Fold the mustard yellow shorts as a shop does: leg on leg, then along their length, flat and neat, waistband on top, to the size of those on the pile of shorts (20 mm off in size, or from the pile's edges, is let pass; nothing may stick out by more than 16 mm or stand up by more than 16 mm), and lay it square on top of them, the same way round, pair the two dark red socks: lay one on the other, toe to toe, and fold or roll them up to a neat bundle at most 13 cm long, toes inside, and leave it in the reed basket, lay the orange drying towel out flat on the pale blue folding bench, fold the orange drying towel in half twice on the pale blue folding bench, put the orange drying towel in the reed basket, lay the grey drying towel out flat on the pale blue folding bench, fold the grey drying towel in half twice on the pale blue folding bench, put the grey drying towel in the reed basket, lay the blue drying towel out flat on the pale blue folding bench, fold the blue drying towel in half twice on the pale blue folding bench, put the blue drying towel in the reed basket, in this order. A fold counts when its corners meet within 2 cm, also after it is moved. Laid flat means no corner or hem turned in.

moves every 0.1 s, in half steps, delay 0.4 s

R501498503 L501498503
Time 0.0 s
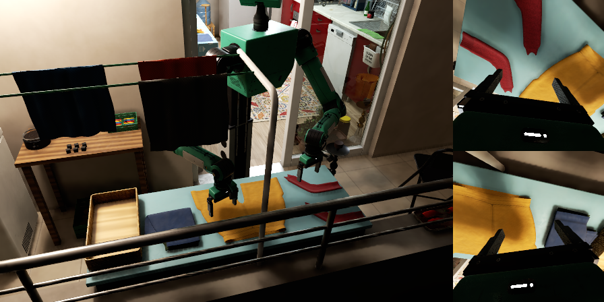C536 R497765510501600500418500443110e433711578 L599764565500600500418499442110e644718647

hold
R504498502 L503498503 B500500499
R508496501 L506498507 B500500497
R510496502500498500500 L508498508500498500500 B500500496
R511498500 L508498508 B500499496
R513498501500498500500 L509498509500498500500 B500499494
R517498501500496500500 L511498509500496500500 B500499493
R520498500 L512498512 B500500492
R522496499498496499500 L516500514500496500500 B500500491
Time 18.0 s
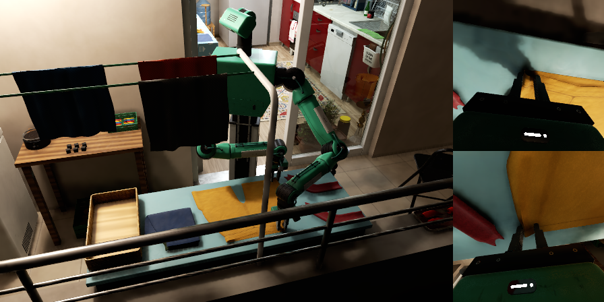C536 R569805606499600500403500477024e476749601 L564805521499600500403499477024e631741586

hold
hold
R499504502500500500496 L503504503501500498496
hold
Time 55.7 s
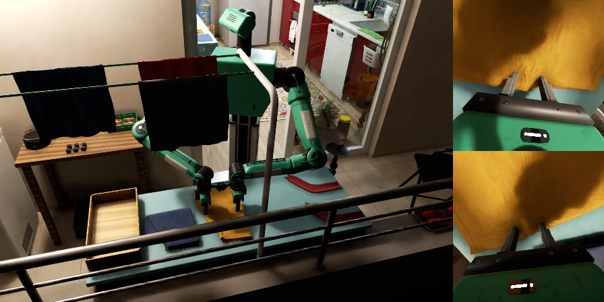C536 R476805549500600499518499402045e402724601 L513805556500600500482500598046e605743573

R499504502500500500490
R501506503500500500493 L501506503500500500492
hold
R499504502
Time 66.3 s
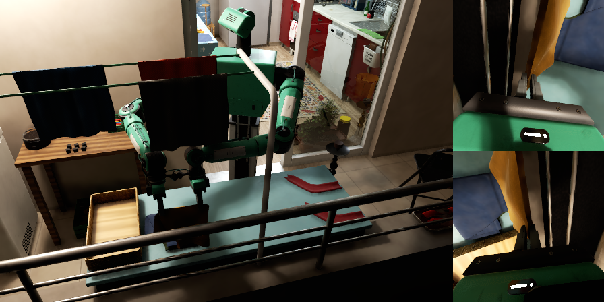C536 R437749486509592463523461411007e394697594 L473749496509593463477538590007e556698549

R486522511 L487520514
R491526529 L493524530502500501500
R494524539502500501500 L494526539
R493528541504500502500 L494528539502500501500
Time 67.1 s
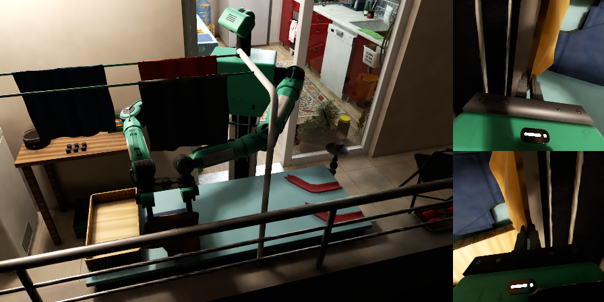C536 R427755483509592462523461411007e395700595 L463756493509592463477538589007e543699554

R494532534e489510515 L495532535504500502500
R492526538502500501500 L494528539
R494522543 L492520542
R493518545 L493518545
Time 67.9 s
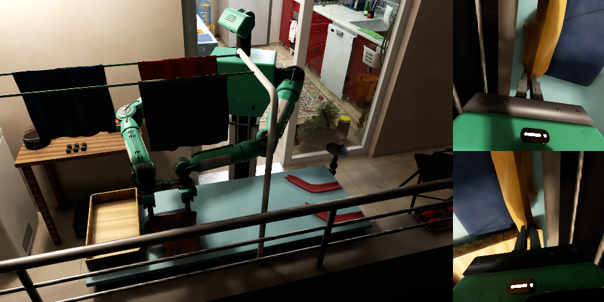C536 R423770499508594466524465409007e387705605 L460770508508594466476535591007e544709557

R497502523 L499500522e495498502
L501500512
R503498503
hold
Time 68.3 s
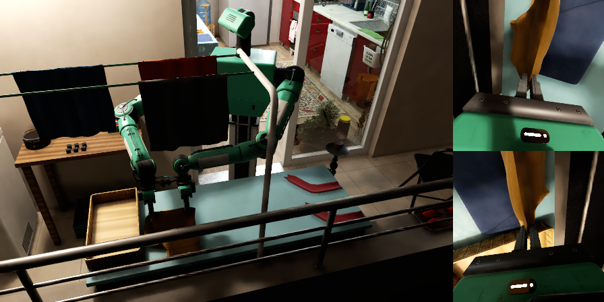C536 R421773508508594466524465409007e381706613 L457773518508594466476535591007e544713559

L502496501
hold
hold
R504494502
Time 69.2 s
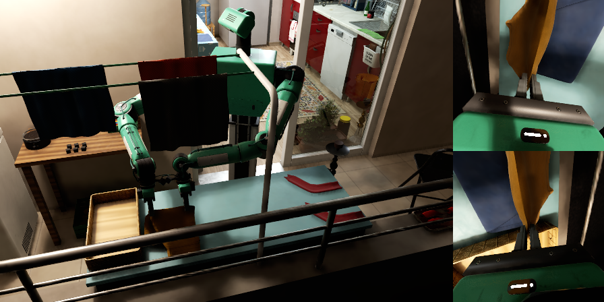C536 R421774511508594466524465409007e380706615 L457774520508594466476535591007e544713559

R501506512496500498500 L501506513496500500500
R499510517494500499500 L497510521494500499500
R497512521494500499500 L498512525492500499500
R499516522492500499500 L498514525492500499500
R500516520492500499500 L498514523492500499500
R497516521492498499500 L498516523492500499500
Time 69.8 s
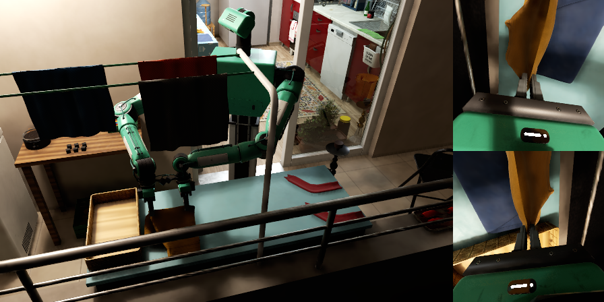C536 R421775512509593465524464410007e379706616 L457775521508593465476536590007e544714559

R497514521490498498500 L498516523492500499500
R499516522490500498500 L498516525492500499500
R499516522490500498500 L498514523490498498500
R499516522488500497500 L498514523487500499500
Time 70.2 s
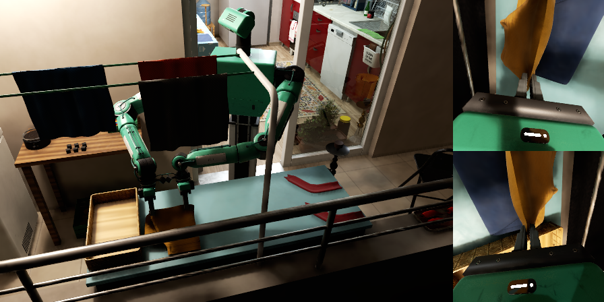C536 R420778516509591460523459412007e377708622 L456778526509591460477541588007e543716561

R499516522488500497500 L498516523487500499500
R499518522486500496500 L499516522486500496500
R499516522486500498500 L498516519486500496500
R497516521486500498500 L497516521486500498500
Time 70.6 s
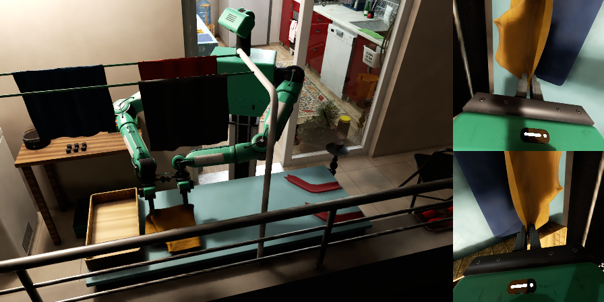C536 R419782520511588454523452415007e375709628 L455782531511588454477547585007e541719563

R499516522485500495500 L497516523484500497500
R499516522486500496500 L497516521486500496500
R498516519488500497500 L498516519488500497500
R498516519486500496500 L500516520488500497500
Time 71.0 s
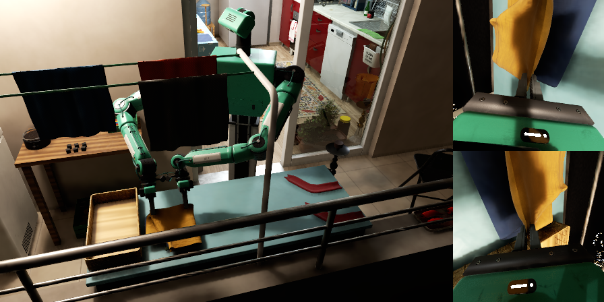C536 R418787524513583445522444420007e373711635 L454787535513583445478556580007e539721566

R498516519486500498500 L500516520488500497500e479506517
R500512515490500498500 L499512517490500498500
R502506510494500499500 L500506511494500499500
hold
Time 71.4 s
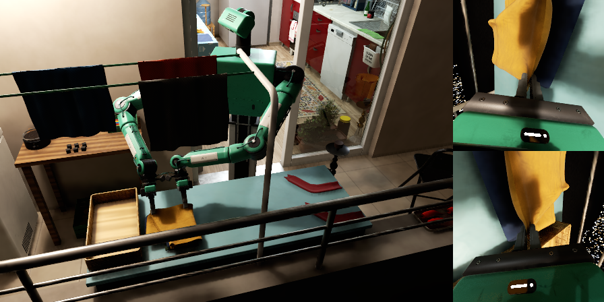C536 R417791529515576437520435426007e372713642 L453791540515576437479565573007e535724570

R503500503
hold
hold
R501498503496500498500 L499498502496500498500
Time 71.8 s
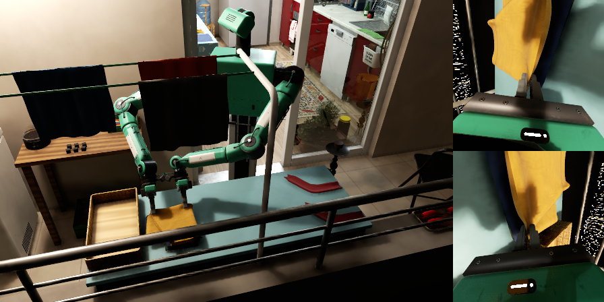C536 R416794532516571431519430432007e372716647 L452794543516571432480570569007e532725573

R499498502495500498500 L500498500495502498500
R499498502493502497500
R498500504494502495500 L502498501
R498500504492502494500
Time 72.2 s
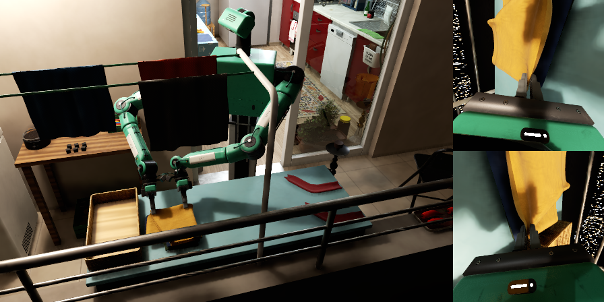C536 R416794532516571431520429432007e372716647 L452794543516571432480570569007e532725573

R497500503491502496500
R497500501493500497500
R499498502496500498500
hold
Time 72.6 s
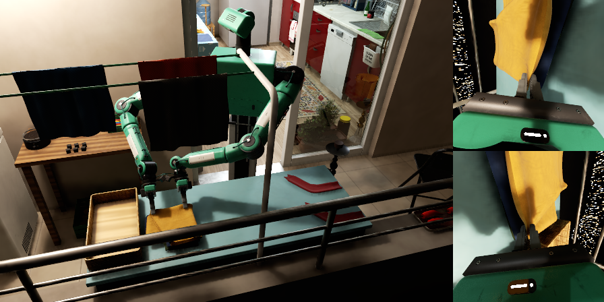C536 R416795532517567428517426435007e372718649 L452794543516570430482572567007e531725574

R502498501
hold
hold
hold
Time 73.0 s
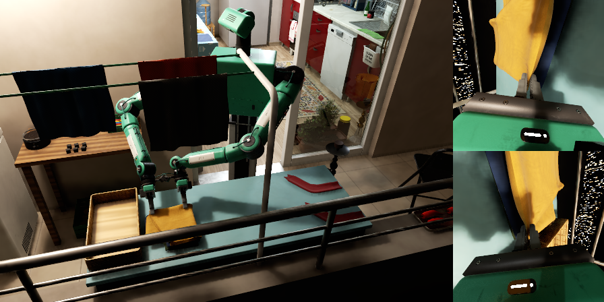C536 R415795532519563425514423438007e372719652 L452794543516570430482572567007e531725574

hold
hold
hold
R501498503498500499515 L502498501498500499515
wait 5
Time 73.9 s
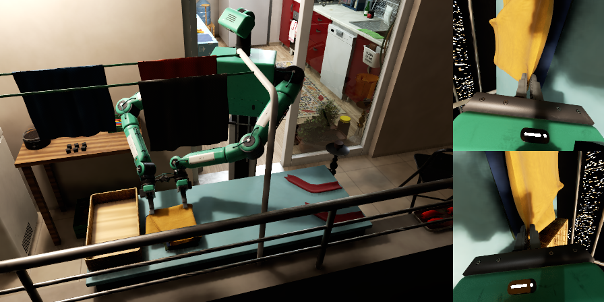C536 R415795532519563425514422439009e372720652 L452794542516569430482572567015e531725574

hold
hold
R503500503502502501500
hold
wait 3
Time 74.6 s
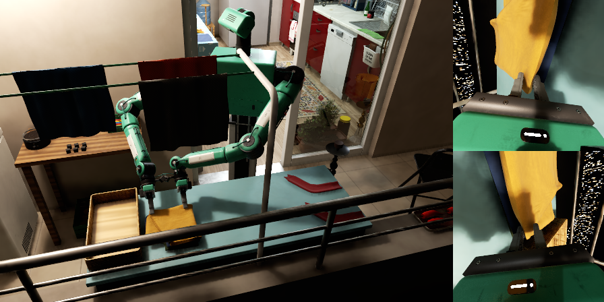C536 R415795532519562424514422439021e372720652 L452794542516569430482572567022e531725574

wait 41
R501496512505500502500 L501494512504500502500
R499492522512500503503 L500488520510500502500
R498484530515500505500 L498480525514502502500
R496478533519500506500 L497476527516502503500
R497474531524500506500 L499474528518500504500
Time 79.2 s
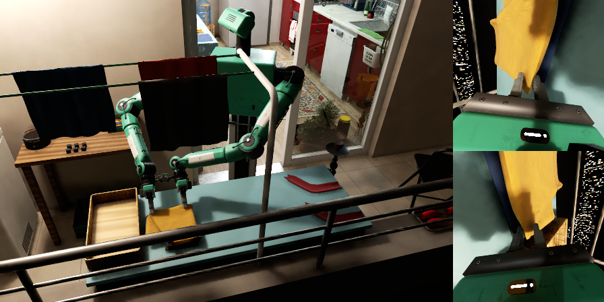C536 R415795532518563424514422439021e373720652 L452794542516569430482572567022e531725574

R498472525524500504500 L500474524520500504500
R498474519526500505500e490462478 L500474520522502505500
R499476517527498508500 L500476515522500505500
R501474513527498508500 L501478512522500505500
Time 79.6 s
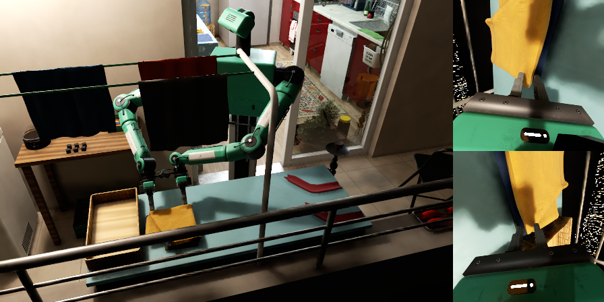C536 R414792537516571432516430431024e369713652 L451791547515576437482565574022e533725572

R501474513527500508500 L503476512524500506500
R501472512525500507500 L503474512524500506500
R502470510526500505500 L502476510522500505500
R501476507520500504500 L501480507516500503500
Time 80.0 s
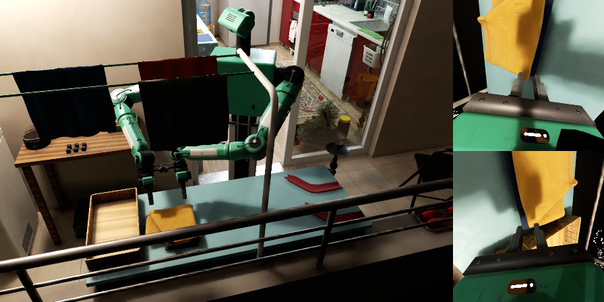C536 R413787541512584447519445419024e367705648 L451786552512586450480552583022e536724569

R502484505512500503500 L502486505510500502500
R502492505505500502500
L504498502502500501500
R502498501 L502498501
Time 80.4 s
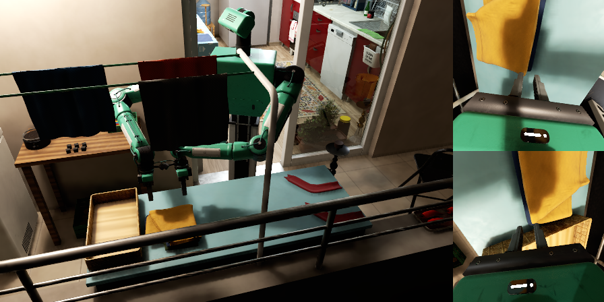C536 R413781544509593465522464409024e367702643 L451780554508594465478535591022e540723567

L502498501
hold
hold
R502498501
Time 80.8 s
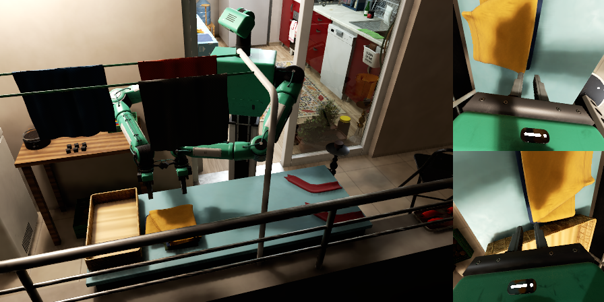C536 R413779544507595470522469407024e367701641 L451779554507595470478531593022e540723566

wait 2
R502504495504500500497 L506504496504500502500
R504508486508500501490 L509508489508500501492
R505512478512500503500 L513514482512500503500
R505516474515500505494 L513518480515500505494
R505520474519500506500 L515522481517500505500e513504495
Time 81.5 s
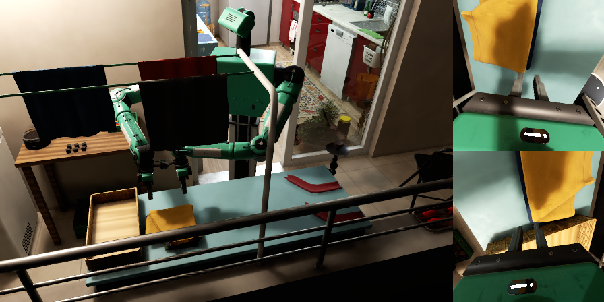C536 R413779544507595470522469408024e367701641 L451779554507595470478530593022e540723566

R504520476519500506494 L515522481518500504492e511502494
R504522482519500506500 L513524486520500504500
R503526488520502504500 L509528491520500504500
R501528492515500505500 L509532495515500505500
